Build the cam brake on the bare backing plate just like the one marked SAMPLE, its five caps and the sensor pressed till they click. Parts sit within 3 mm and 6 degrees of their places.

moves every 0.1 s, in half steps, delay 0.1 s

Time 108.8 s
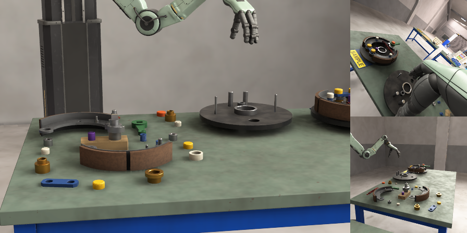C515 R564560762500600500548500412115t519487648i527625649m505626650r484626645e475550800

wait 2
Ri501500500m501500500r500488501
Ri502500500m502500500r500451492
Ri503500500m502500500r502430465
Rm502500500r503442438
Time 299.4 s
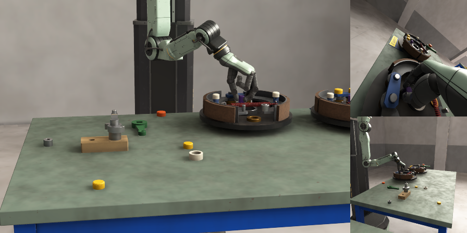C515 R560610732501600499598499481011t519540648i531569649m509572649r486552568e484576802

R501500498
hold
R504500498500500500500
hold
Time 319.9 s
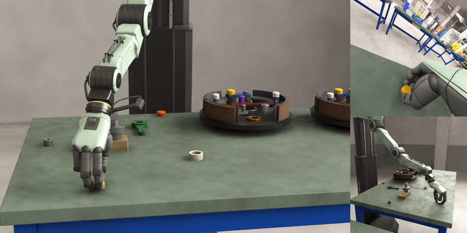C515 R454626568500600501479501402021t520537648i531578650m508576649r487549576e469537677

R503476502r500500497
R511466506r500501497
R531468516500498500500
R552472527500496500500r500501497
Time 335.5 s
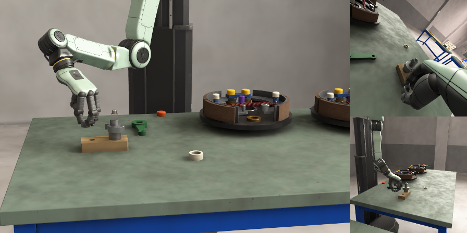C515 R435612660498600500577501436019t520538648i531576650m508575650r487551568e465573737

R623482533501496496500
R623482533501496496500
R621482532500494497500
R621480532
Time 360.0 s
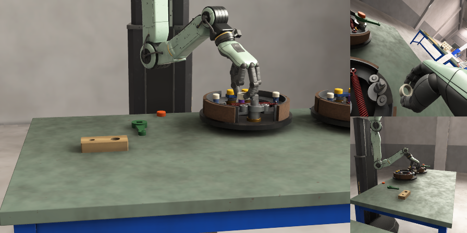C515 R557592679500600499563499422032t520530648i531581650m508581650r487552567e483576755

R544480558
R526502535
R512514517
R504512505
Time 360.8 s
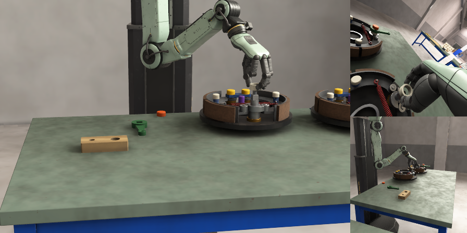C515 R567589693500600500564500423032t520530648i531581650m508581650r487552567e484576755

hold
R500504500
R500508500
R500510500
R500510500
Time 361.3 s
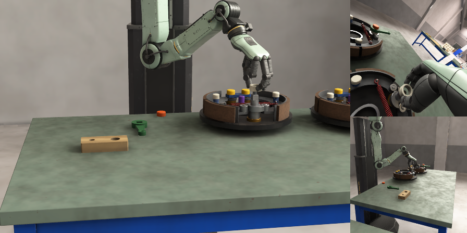C515 R567591693500600500564500423032t520530648i531581650m508581650r487552567e483576756

R500510500
R500510500
R497510500
R497510500
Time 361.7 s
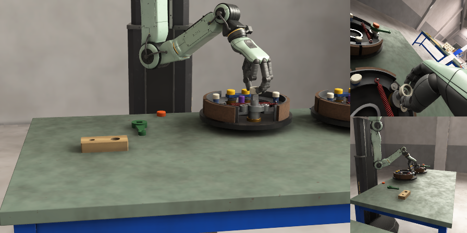C515 R567593692500600500564500423032t520530648i531581650m508581650r487552567e482576756

R500510500
R503510500
R500510500
R500510500
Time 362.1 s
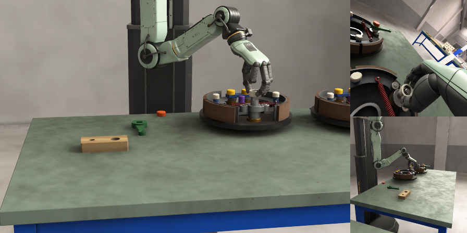C515 R567595692500600500564500423032t519530648i531581650m508581650r487552567e481576757

R500510500
R500510500
R500512500
R500512500
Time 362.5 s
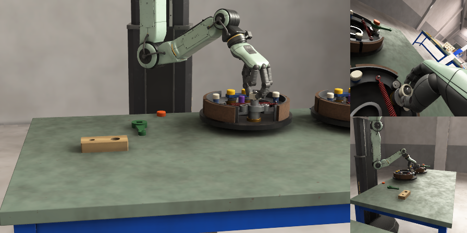C515 R567597692500600500564500423032t519530648i531581650m508581650r487552567e480576758

R500510500
R500510500
R500510500
R502510501
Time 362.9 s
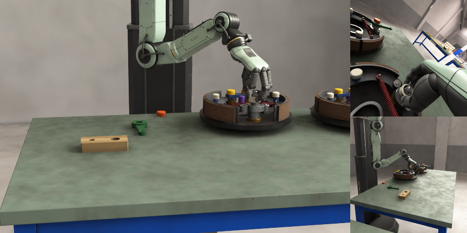C515 R567600692500600500564500423032t519530648i531581650m508581650r487552567e479576758

R502510501
R500510500
R500510500
hold
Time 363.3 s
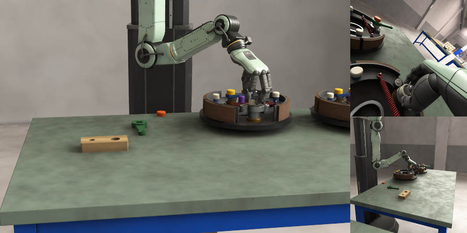C515 R567602692500600500564500423032t519530648i531581650m508581650r487552567e479576759

hold
Rt503519496i498490498
hold
Rt502512497i499494498m500494498
Rt500502500i500499500m500499500
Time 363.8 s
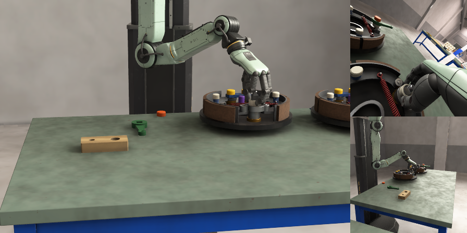C515 R567602692500600500564500423032t519530649i531581650m508580650r487552567e478576759

R500498500t499500500i501500500m500501500
Rt500499500i500501500
R502498501i500501500m500501500
Ri500501500m500501500
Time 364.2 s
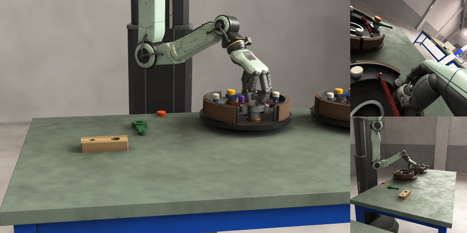C515 R567602692500600500564500423035t519528649i531583650m508582650r487552567e478576759

R500498500t500497500i500504500m500504500
Rt500494500i500506500m500508500r500498505
Rm500506500r500499506
Rt500498500r500499506
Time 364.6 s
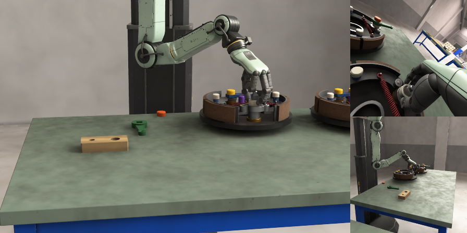C515 R567602692500600500564500423043t519525649i531587650m508587650r487552569e478576759

R495498494r500499506
R486492479500494500500t501497500i500504500m500503500r500498505
R475484461500488500500t501493500i500507500m500507500r500498504
R464478442500484500500t500491500i500509500m500508500
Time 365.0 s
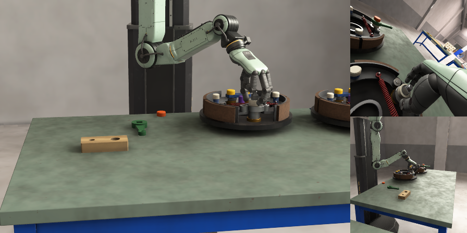C515 R565601691500600500565500424049t519522649i531590650m508590650r487549577e479576759

R457474432500480500500r500500502
R451470425500478500500t500497500r500500501
R448470423499476502500
R448470423499476502500
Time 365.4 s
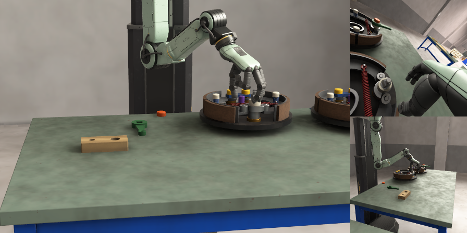C515 R556595676501600500576500435066t519514649i531599650m508598650r487548580e484576754

R451470425499478502500
R462476438500484503500
R473484457500488503500
R484492478
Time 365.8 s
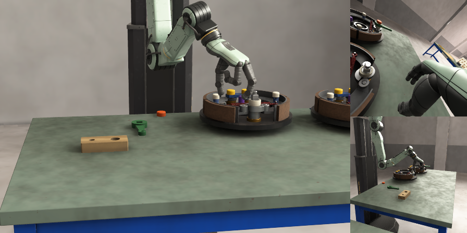C515 R545589661500600500585500448066t519514649i531599650m508598650r487548580e489575741

R495496494500498500500
hold
hold
hold
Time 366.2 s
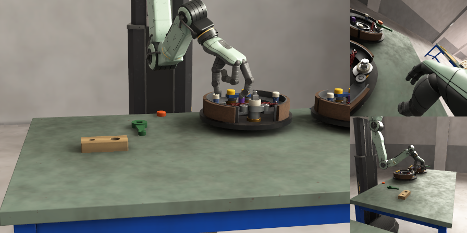C515 R543588658500600500587500451066t519514649i531599650m508598650r487548580e489574738

B497500500
R500500500 B490500500
B481500500
B473500500
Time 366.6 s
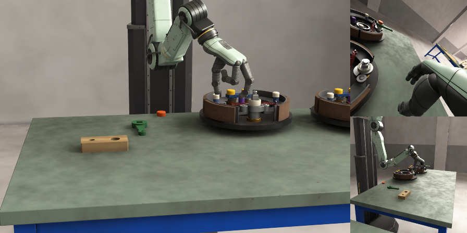C515 R544589659500600501587500451066t519514649i531599650m508598650r487548580e489574740

B465500499
B458500499
B452500500
B447500500
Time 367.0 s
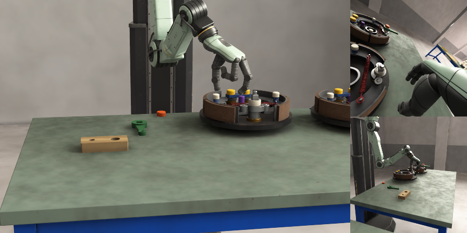C515 R544588674500600501587500451066t519514649i531599650m508598650r487548580e490574754

B443500500
B440500500
B439500500
B440500500
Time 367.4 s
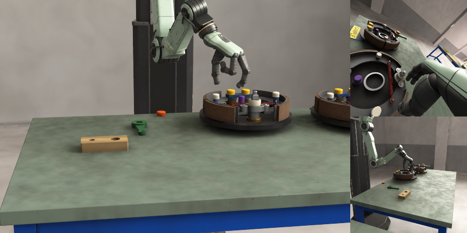C515 R546588699500600500587500451066t519514649i531599650m508598650r487548580e491574779

B442500500
B445500500
B449500500
B455500500
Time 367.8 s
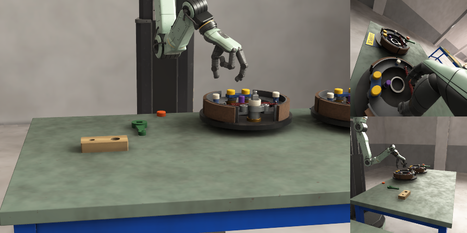C515 R547588725500600500587500451066t519514649i531599650m508598650r487548580e493574805

B462500500
B469500500
B477500500
B486500500
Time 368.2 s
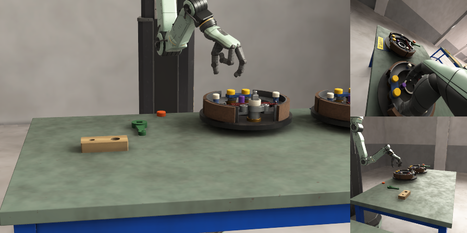C515 R548588743500600500587500451066t519514649i531599650m508598650r487548580e493574823

B494500501
hold
hold
hold
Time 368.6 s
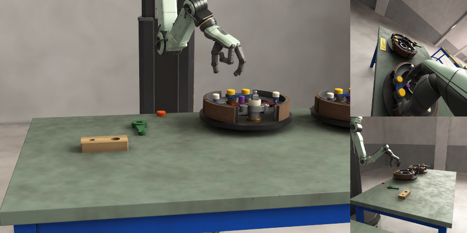C515 R548588747500600500587500451066t519514649i531599650m508598650r487548580e494574827

hold
hold
hold
hold
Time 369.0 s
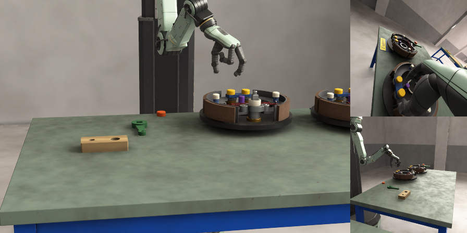C515 R548588747500600500587500451066t519514649i531599650m508598650r487548580e494574826

R478508489500494500500
R455516476500488500500
R429524461500482500500
R406532448500478500500
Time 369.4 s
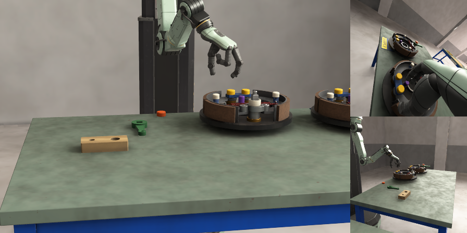C515 R543590744500600500589500455066t520514649i531599650m508598650r487548580e493574825

R394536442500474500500
R389538438500472500500
R389538438499472502500
R390538439500472503500
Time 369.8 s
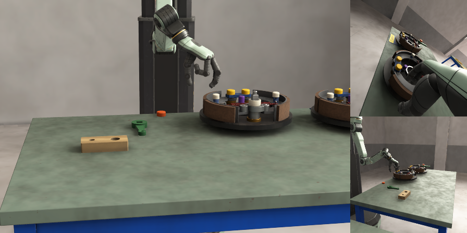C515 R521598732501600500596499473066t520514649i531599650m508598650r487548580e488572815

R394536442500472503500
R395534443499474502500
R406532448499478502500
R415528453500480503500
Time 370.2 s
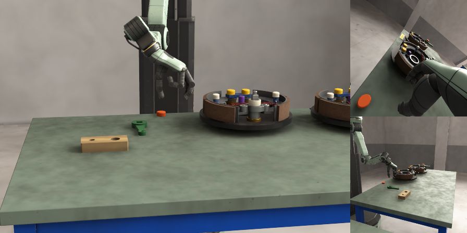C515 R496606719501600500600499495066t520514649i531599650m508598650r487548580e479565799

R422526458499480504500
R431526462498482503500
R441526465499484502500
R447524470499486502500
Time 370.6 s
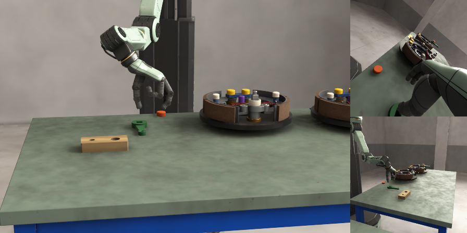C515 R479613710501600501599499510066t520514649i531599650m508598650r487548580e471555784

R463526479499492502500
R477526490499496502500
R491514496
hold
